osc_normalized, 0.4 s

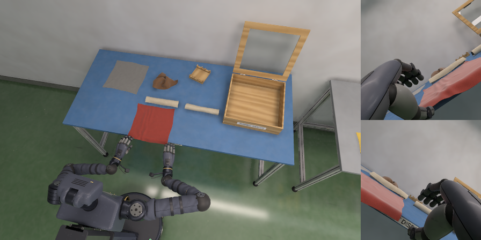R 498 -262 892, 81 13 -57, 57 7 82, 56, tips 15 11 124, 21 82 125, 4 82 125, -13 83 122, -27 85 109. L 499 0 893, 81 -19 -56, -54 12 -83, 56, tips 15 -11 125, 21 -82 125, 4 -82 126, -13 -83 122, -27 -85 110. Base. Camera -5 -507 2341, 45 12 -88, 20 -98 -4

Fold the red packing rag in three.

[0.014, 0.250, -0.144, 0.004, -0.115, -0.018, -0.16, 0.000, 0.000, 0.000, 0.000, 0.000, 0.000, 0.000, 0.000, 0.000, 0.000, 0.000, 0.000, 0.000, 0.000, 0.000, 0.016, 0.204, -0.143, -0.015, -0.094, 0.117, -0.16, 0.000, 0.000, 0.000, 0.000, 0.000, 0.000, 0.000, 0.000, 0.000, 0.000, 0.000, 0.000, 0.000, 0.000, 0.000, 0.000, 0.000, 0.000]
